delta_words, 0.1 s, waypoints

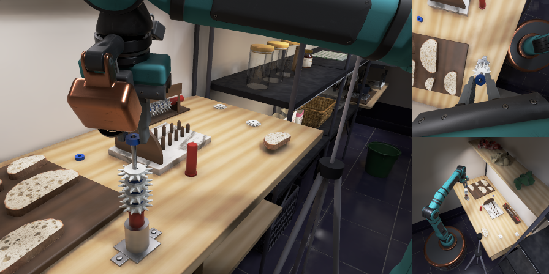R -98 205 443, 2 98 18, 100 0 -10, 23. Base. Camera 430, 3 42 91, 100 -6 0

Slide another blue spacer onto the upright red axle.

R down 6 tipaway 0 close 22 B500500500
